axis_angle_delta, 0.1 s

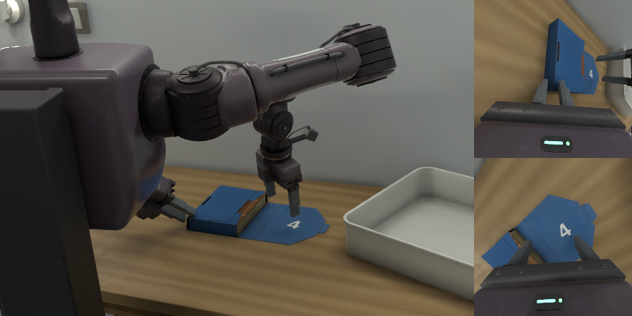R 455 -259 58, 19 1 -98, -69 -71 -14, 85. L 410 -40 39, 49 -57 -66, -15 -80 59, 22. Base. Camera -987 -602 802, 88 27 -39, 25 -96 -9

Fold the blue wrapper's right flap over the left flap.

right position: -0.2 -1.7 -0.4; rotation: -0.34 -0.26 0.91 8.8
left position: 0.0 0.1 -0.5; rotation: 0.94 0.25 0.24 1.0; gripper: 2.0
